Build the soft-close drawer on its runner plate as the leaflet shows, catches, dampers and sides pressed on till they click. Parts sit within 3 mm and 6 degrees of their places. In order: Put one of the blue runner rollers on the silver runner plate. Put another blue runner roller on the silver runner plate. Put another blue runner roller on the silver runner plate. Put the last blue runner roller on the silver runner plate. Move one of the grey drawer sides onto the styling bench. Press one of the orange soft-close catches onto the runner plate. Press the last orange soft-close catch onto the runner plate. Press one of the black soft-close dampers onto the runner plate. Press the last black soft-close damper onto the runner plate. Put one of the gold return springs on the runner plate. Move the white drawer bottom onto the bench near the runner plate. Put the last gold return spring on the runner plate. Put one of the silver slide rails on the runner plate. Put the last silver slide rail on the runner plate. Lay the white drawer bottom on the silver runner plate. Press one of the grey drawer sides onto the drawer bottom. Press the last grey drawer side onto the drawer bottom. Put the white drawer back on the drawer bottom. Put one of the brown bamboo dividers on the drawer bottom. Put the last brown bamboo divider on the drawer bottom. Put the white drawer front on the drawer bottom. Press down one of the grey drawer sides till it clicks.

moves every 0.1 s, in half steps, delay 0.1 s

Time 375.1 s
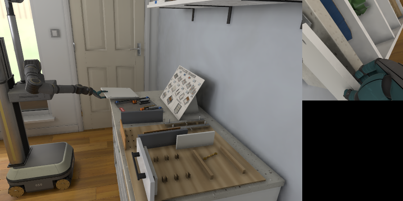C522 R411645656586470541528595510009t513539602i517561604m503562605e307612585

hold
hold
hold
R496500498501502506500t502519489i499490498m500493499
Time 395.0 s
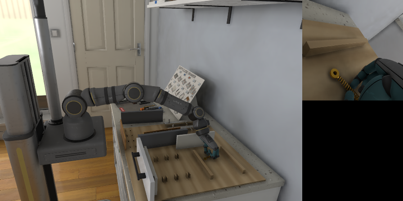C522 R571656462500600500556500417000t515531591i515549592m505536562e480582481

Rt500501498i500498498m500500499
R500498500t500502498i500497498m500500497
R500486500t500504498
R500470500m500500497
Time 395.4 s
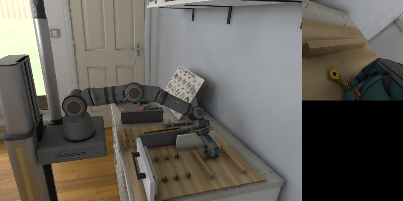C522 R571656462500600500556500417000t515531590i515548591m505536561e480582481

R500448500m500500497
R500432500t501503499
R498422500i501497499m500500497
R499418506
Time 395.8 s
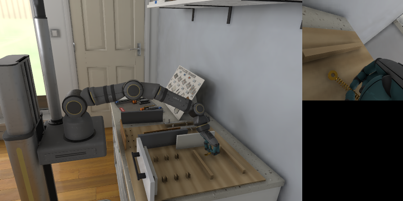C522 R571650463500600500556500417000t514531590i515548591m505536557e479578481

R495410527500502500500
R488410552500504500500m500501498
R482424587500506500500
R475446616500508500500
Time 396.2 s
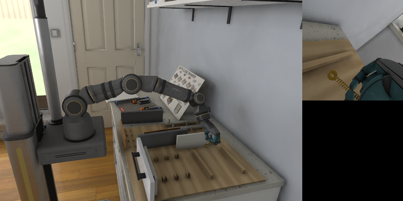C522 R570636466500600500555500417000t515531590i516548591m505537555e477571482

R473470632500508500500
R471488636500508500500
R473508622500506500500
R479522603500506500500
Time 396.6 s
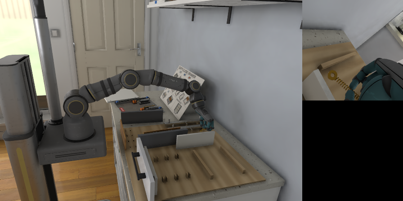C522 R566630484500600500552500415000t515531590i516548591m505537554e474569491

R485524568
hold
hold
hold
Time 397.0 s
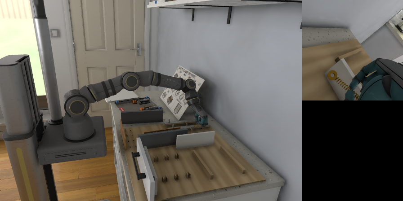C522 R564633497500600500550500413000t515531590i516548591m505537554e474574496

hold
hold
hold
B499505500
B498513500
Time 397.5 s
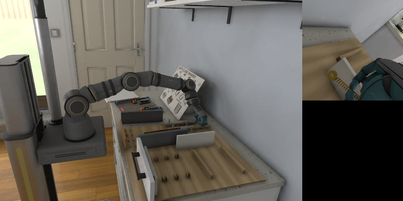C522 R564633498500600500550500413000t515531590i516548591m505537554e474574497

B496523500
B494533499
B492542499
B491549499
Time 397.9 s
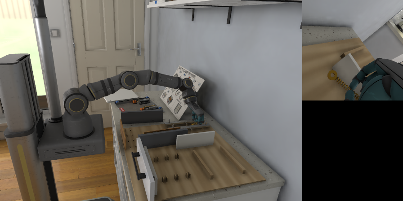C522 R560633505500600500550500413000t515531590i516548591m505537554e470574504

B490556500
B488562499
B487566499
B487569499
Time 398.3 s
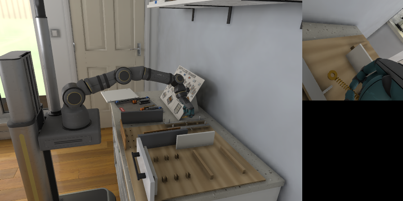C522 R550633526500600500549500413000t515531590i516548591m505537554e460574525

B487571499
B487571499
B487569499
Ri500496498 B488566500
